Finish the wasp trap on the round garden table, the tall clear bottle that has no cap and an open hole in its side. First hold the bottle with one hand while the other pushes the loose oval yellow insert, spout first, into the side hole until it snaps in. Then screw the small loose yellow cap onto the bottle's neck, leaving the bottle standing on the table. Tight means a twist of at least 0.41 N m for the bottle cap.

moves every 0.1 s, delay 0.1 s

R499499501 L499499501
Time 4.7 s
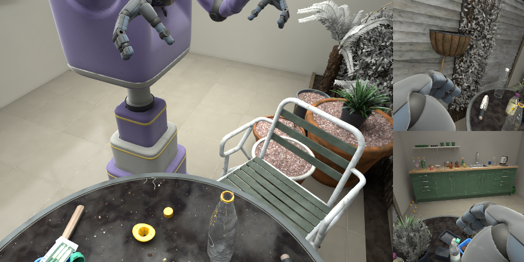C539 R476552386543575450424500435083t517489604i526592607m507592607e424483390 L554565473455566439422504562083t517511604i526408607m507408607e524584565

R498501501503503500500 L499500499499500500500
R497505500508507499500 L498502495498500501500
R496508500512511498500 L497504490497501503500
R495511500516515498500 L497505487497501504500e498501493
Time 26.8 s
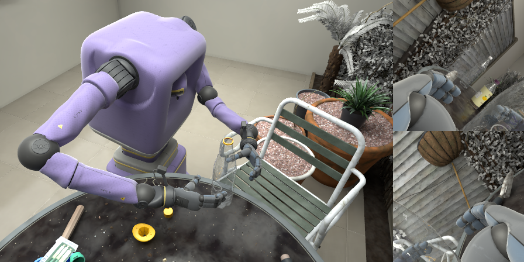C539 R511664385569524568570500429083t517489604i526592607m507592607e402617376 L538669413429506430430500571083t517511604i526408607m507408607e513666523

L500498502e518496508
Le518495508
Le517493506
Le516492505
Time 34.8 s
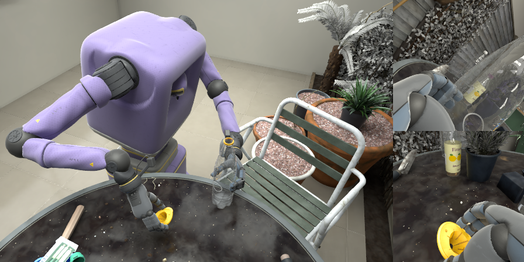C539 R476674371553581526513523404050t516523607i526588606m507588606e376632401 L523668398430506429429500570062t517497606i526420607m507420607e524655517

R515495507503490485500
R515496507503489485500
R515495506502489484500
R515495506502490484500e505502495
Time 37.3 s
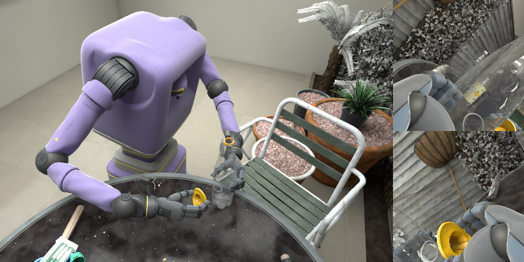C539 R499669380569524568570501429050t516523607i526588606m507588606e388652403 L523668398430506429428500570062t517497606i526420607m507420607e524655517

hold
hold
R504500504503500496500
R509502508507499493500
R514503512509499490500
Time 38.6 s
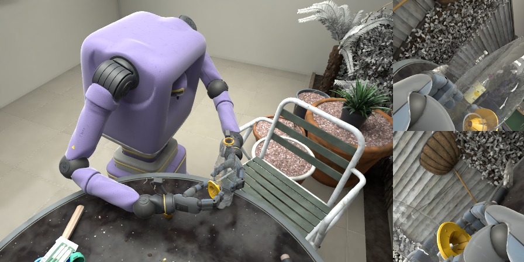C539 R511671390570500571571500430050t516523607i526588606m507588606e399666411 L523668398430506429428500570062t517497606i526420607m507420607e524655517

hold
R500499502500500499500
R501499503
R502498504
R503498505 Lt502474498
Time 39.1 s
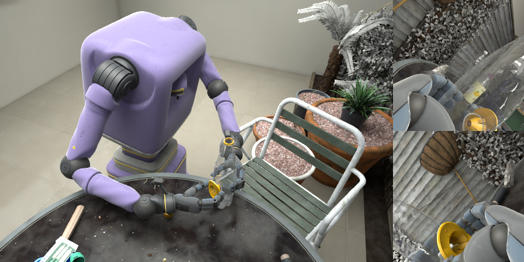C539 R512671390570500571571500430050t516523607i526588606m507588606e400667412 L523668398430506429428500570062t517497606i526420607m507420607e524655517

R503498505
R503498504
R503499504
R503499504
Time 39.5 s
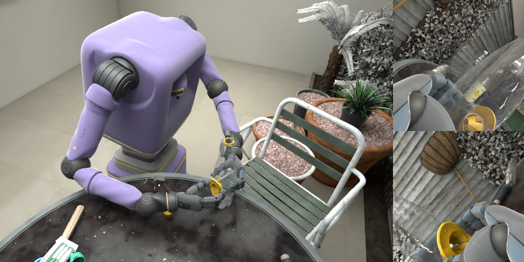C539 R513670392570500571571500430050t516523607i526588606m507588606e400667411 L523668398430506429428500570062t517497606i526420607m507420607e524655517

R502498503
R499498501 L499498501
hold
hold
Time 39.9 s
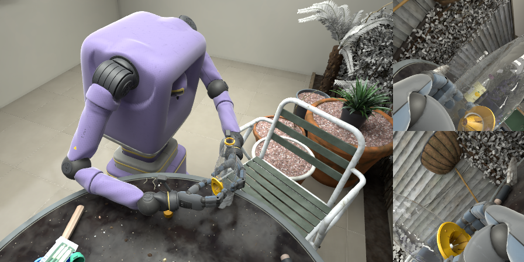C539 R514670393570500571571500430050t516523607i526588606m507588606e400667411 L523668398430506429428500570061t517497606i526420607m507420607e524655517

R500499501
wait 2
Rt499498500i500504500m500504500
Rt499491500i500509498m500509498
Rt499489500
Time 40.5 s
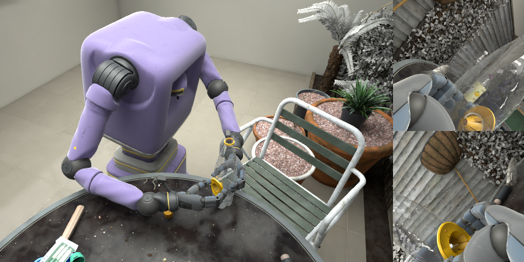C539 R514671392570500571571500430053t516522608i526590606m507590606e401667412 L523668398430506429428500570061t517497606i526420607m507420607e524655517

Rt500488499i500509497m500509497
Rt500494499i500504499m500504499
Rt499497498i500501500m500501500
Rt499498498i500500501m500500501
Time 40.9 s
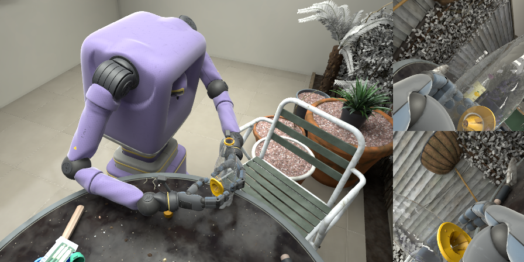C539 R514671392570500571571500430073t515511607i526599603m507599603e401667412 L523668398430506429429500570061t517497606i526420607m507420607e524655517

Rt499499499
hold
Rt500501500i500502500m500502500
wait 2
R494498497500504500500t500499500
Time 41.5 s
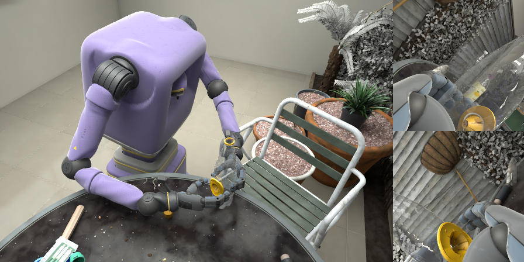C539 R514671392570500571571500430074t514511605i526600604m507600604e401667412 L523668398430506429429500570061t517497606i526420607m507420607e524655517

R490498493500507500500
R492499495
Rt500501500
hold
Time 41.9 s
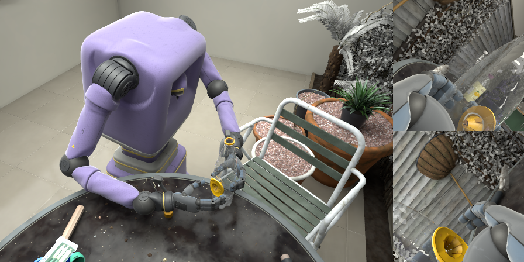C539 R511671390575500567567500425076t514510605i526601604m507601604e398667414 L523668398430506429429500570061t517497606i526420607m507420607e524655517

hold
Rt501507500i500493502m500493502
Rt501508501i500491503m500491503
Rt500506501i500491503m500491503
Rt500506501i500491502m500491502
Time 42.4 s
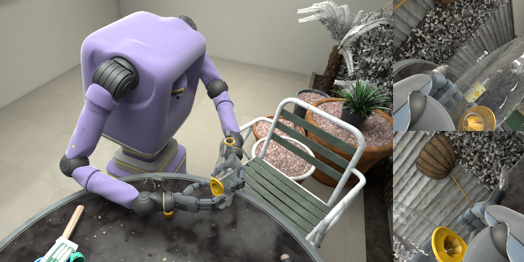C539 R511671390575500567567500425065t515515606i526596606m507596606e398667414 L523668398430506429428500570061t517497606i526420607m507420607e524655517

Rt501508500i500491502m500491502
Rt501509499i500491501m500491501
Rt502510499i500491501m500491501
Rt502511498
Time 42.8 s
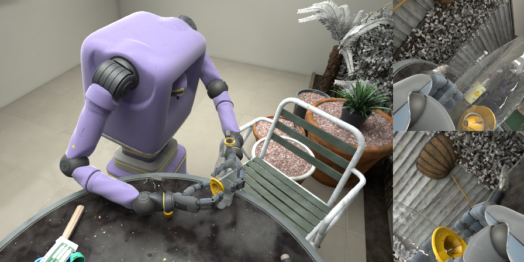C539 R511671390575500567567500425046t516523606i526585608m507585608e398667414 L523668398430506429428500570061t517497606i526420607m507420607e524655517

Rt502509499i500495500m500495500
Rt501506499
Ri500497499m500497499
hold
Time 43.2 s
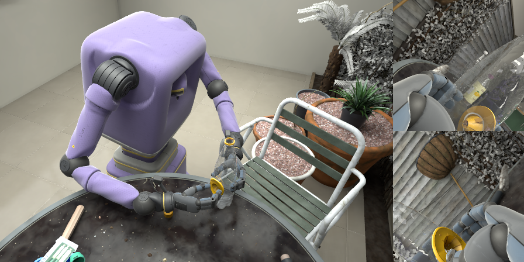C539 R511671390575500567567500425029t518534605i526578609m507578609e398667414 L523668398430506429428500570061t517497606i526420607m507420607e524655517

R500498502i500497499m500497499
R502498504i500497499m500497499
R505498506
R506498507i500497499m500497499
R505498506i500498499m500498499
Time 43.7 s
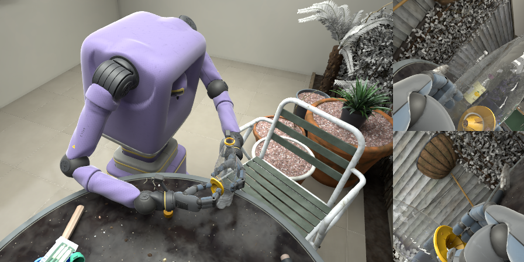C539 R512671391575500567567500425023t518535605i526574607m507574607e399668414 L523668398430506429428500570061t517497606i526420607m507420607e524655517

R505499507t500501499
R506499508t499501499i500498499m500498499
R506498509
R506498509t499502499i500496500m500496500 Lt500474498
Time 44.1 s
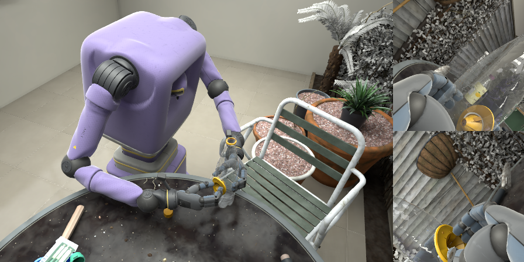C539 R514671392575500566566500425022t518536604i526573606m507573606e399668414 L524668398431507428428500570061t518497606i526420607m507420607e525655518

R505498508 L493498499
Rt498503499i500496501m500496501
hold
hold
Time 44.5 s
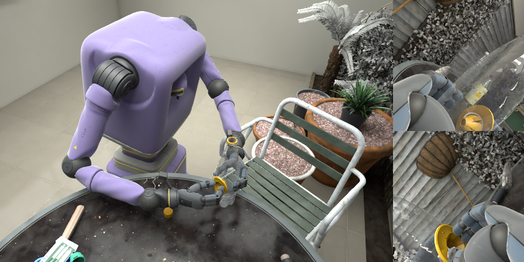C539 R515671393575500566566500425022t518536604i526573606m507573606e400668414 L525668399431507428428500569061t517497606i526420607m507420607e525655518

R505498509
R507498511501498499500
R508498512
R508498513i500498499m500498499
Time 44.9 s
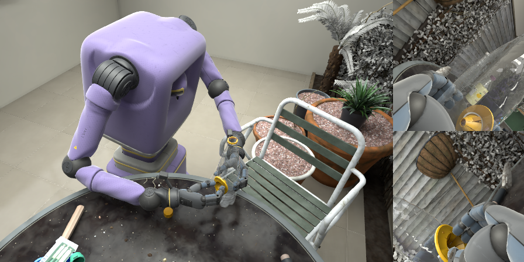C539 R516671394575499566566500425021t517537603i526573607m507573607e400668414 L525668399431507428428500569060t517497606i526420607m507420607e525655518

R506498512500498500500m500497499
Ri500497499
Ri500495499m500495499
Ri500493500m500493500
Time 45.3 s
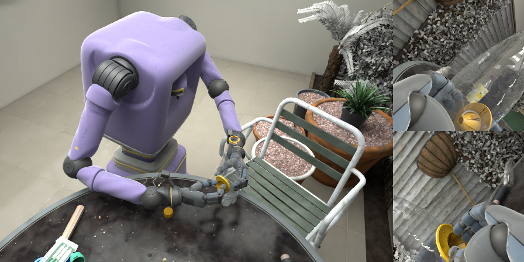C539 R516671395575499566566500425021t517538603i526574606m507574606e401669414 L525668399431507428428500569058t517495606i526421607m507421607e525655518

R504498507t499501500i500495500m500495500
R500498504i500499500m500499500
R495498500499498500500t500499500i500502500m500502500
R489498494497497501500t500497500i500505500m500505500
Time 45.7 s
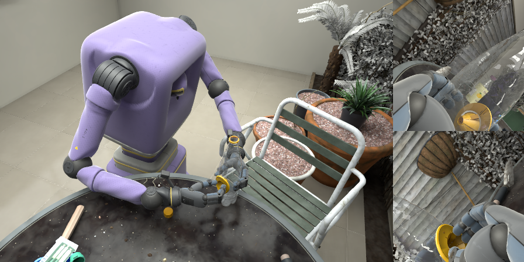C539 R516671394575499566566500425020t517537603i526573606m507573606e400668414 L525668399431507428428500569058t517495606i526421607m507421607e525655518

R484497487493495502500t500494500i500507500m500507500
R482496484489493503500t500478502i500506500m500507500
R482496486486492504500t500477502i500501500m500501500e494484480
R484498490484491504500t500480502i500495500m500496500e494483480
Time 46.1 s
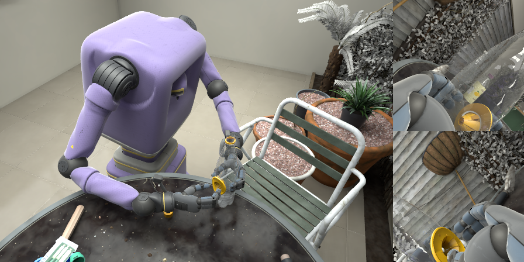C539 R510670389570508571571495430034t517530604i526579606m507579606e398665410 L523668398430506429429500570058t517495606i526421607m507421607e524655517

R487499494484491504500t500489501i500492501m500492501e496485483
R489500498484492504500t500494500
R489501499484491505500i500496500m500496500
R489501500484491505500
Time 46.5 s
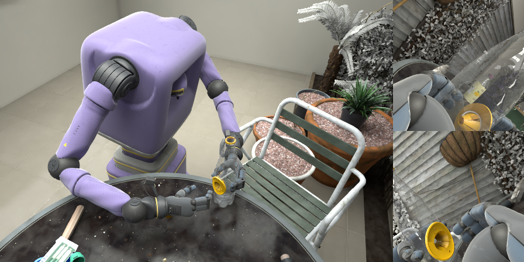C539 R503671386559530575580484443047t517511606i526573607m507573607e395658403 L523668398430506429428500570058t517495606i526421607m507421607e524655517

R490501501484492504500
R490501502484491504500
R490501502484491505500
R490501502484491505500
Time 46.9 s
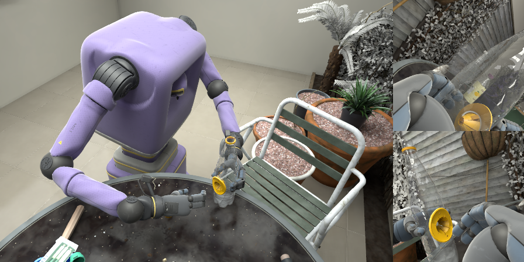C539 R499673385546552572589478459047t517509605i526571606m507571606e393652398 L523668398430506429429500570058t517495606i526421607m507421607e524655517

R490502502484491504500
R490501502485492504500
R489502502485492505500e497483490
R490502502484491505500
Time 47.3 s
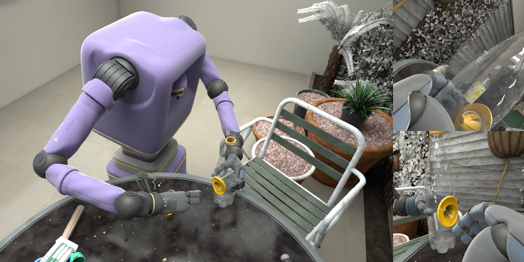C539 R494675385533571562594477477047t517509605i526571606m507571606e392647395 L523668398430506429428500570058t517495606i526421607m507421607e524655517

R490502503484491504500
R490502502484491504500
R490501502484491504500
R490502503485492505500 Lt502475498i500519498
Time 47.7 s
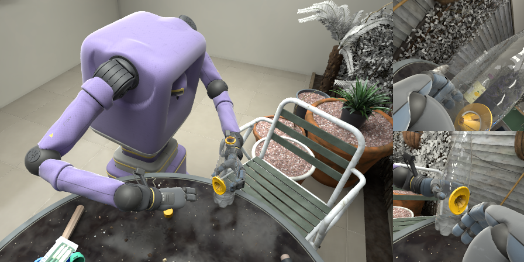C539 R489677385519586546598480495047t517509605i526571606m507571606e390640391 L523668398430506429429500570058t517495606i526421607m507421607e524655517

R489502503485492505500
R489502503484491504500
R489503503484491504500
R490502503484491505500
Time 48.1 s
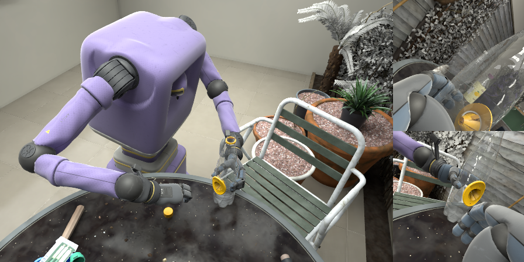C539 R484678385508596526599488512047t517509605i526571606m507571606e388636390 L523668398430506429429500570058t517495606i526421607m507421607e524655517

R490502503485492505500
R491502502487493504500
R493502502490494502500e499492497
R496500502494497501500e500493497
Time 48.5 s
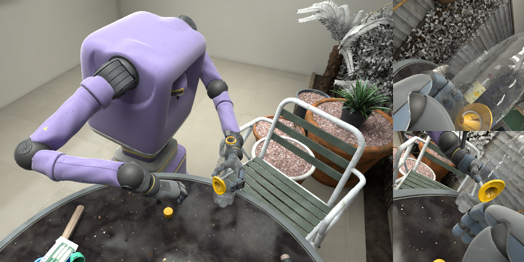C539 R480680385499600505597499526047t517509605i526571606m507571606e387633390 L523668398430506429429500570058t517495606i526421607m507421607e524655517

Re501497498
hold
hold
R500504499
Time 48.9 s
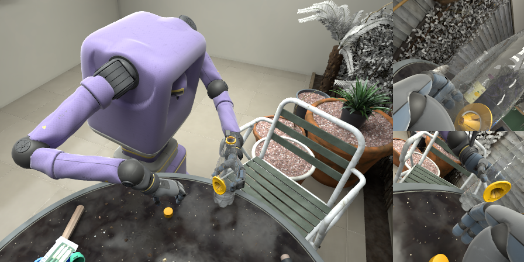C539 R479681385498600499596502529047t517509605i526571606m507571606e386631390 L523668398430506429428500570058t517495606i526421607m507421607e524655517

R500510497501500499500
R499514497
R499516497500500499500
R500515498
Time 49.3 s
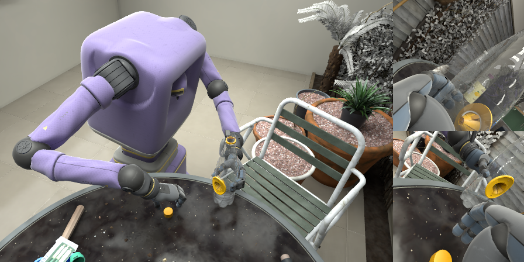C539 R479685384499600501596501529047t517509605i526571606m507571606e386632390 L523668398430506429428500570058t517495606i526421607m507421607e524655517

R500512499
R500509500
R499506501
R499502502
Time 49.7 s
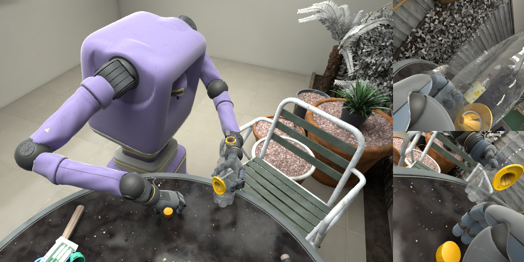C539 R479691383499600500596500529047t517509605i526571606m507571606e387633389 L523668398430506429428500570058t517495606i526421607m507421607e524655517

hold
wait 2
Rt500505500i500495500m500495500
hold
Rt500505500i500495500m500495500
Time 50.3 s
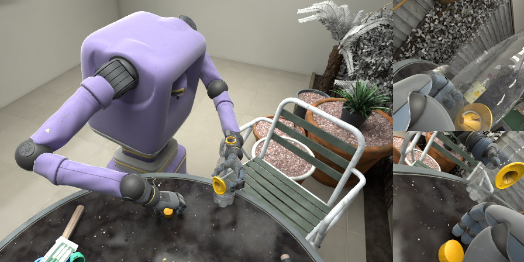C539 R479692383500600500596500529046t517510605i526571606m507571606e387633389 L523668398430506429428500570058t517495606i526421607m507421607e524655517

Rt500504500i500495500m500495500
Rt500504500i500495500m500495500
Ri500495500m500495500
Rt500503500i500495500m500495500
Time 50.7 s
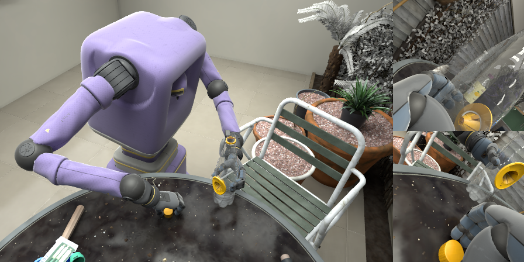C539 R479692383500600500596500529033t517515605i526564606m507564606e387633389 L523668398430506429428500570058t517495606i526421607m507421607e524655517

Rt500503500i500495500m500495500
Rt500504500i500495500m500495500
Rt500499500i500501500m500495500
Rm500495500
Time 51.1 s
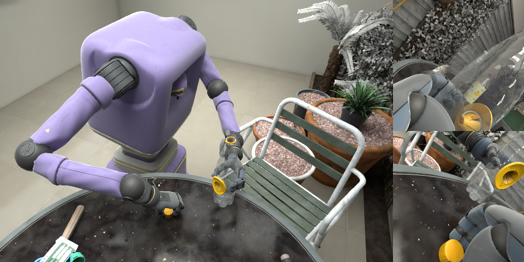C539 R479692383500600500596500529026t517517605i526559607m507559607e387633389 L523668398430506429428500570058t517495606i526421607m507421607e524655517

Ri500502500m500494500
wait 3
Rm500494499
Rt500502500i500498499m500499499
Rt501514498i500491497m500494498
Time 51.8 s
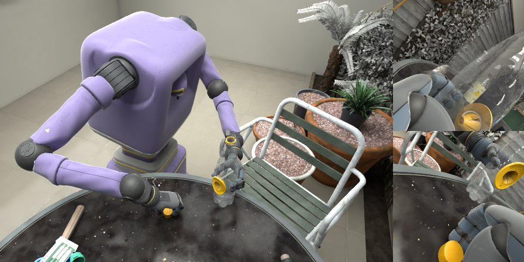C539 R479692383500600500596500529027t517515605i526557607m507557607e387633389 L523668398430506429428500570058t517495606i526421607m507421607e524655517

Rt502526493i500483493m500490497
Rt504534488i500478489m500487495
hold
Rt507533488i500478489m500487495
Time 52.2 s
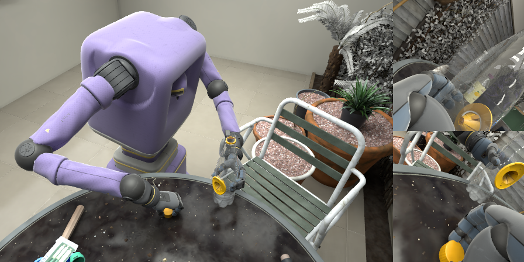C539 R479692383500600500596500529022t514518605i526555606m507555606e387633389 L523668398430506429428500570058t517495606i526421607m507421607e524655517

hold
hold
R503486502500497500500
R506472503500493500500
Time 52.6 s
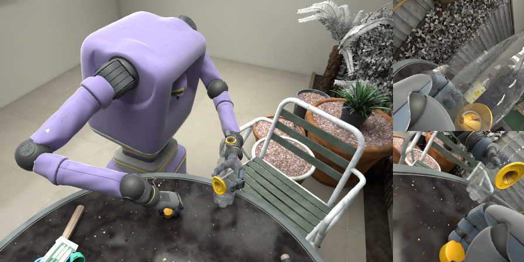C539 R479692383500600500596500529021t513519605i526555606m507555606e387633389 L523668398430506429428500570058t517495606i526421607m507421607e524655517

R508460505500490500500
R510452506500488500500
R511449506500487500500t509533487
R511449505500487500500
